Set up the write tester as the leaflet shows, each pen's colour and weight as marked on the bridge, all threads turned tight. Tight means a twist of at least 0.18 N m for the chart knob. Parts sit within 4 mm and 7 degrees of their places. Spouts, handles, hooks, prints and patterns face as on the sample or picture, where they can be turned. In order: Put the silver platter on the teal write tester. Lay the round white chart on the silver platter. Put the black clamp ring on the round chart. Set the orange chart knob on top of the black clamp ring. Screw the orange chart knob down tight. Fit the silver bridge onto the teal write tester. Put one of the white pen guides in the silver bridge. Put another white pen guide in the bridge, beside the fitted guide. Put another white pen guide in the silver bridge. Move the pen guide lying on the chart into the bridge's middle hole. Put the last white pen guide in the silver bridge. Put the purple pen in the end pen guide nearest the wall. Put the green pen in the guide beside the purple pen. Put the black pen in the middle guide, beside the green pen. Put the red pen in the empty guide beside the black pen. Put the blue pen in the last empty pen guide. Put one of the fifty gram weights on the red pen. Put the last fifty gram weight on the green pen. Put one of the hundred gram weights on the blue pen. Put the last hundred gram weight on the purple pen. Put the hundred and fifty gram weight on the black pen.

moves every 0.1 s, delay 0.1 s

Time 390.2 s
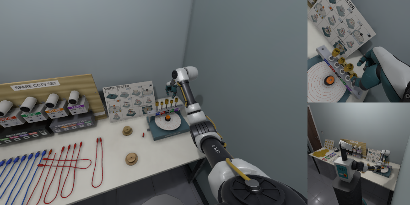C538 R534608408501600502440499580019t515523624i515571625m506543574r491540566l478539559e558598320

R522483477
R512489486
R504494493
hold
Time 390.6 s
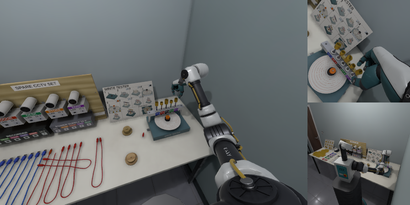C538 R540603403501600502440499580019t515523624i515571625m506543574r491540566l478539559e568597318

hold
hold
hold
hold
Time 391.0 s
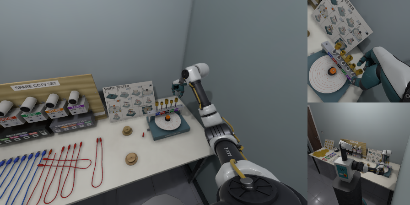C538 R540603402501600502440499580019t515523624i515571625m506543574r491540566l478539559e568597317

R500498498
R500498499
hold
R500498499
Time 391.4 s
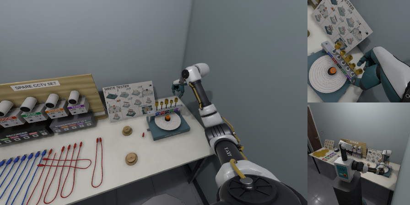C538 R540603403501600502440499580019t515523624i515571625m506543574r491540566l478539559e568597317

hold
hold
hold
hold
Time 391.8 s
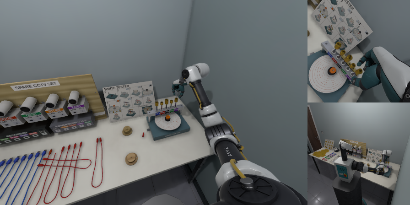C538 R540603402501600502440499580019t515523624i515571625m506543574r491540566l478539559e568597317

done
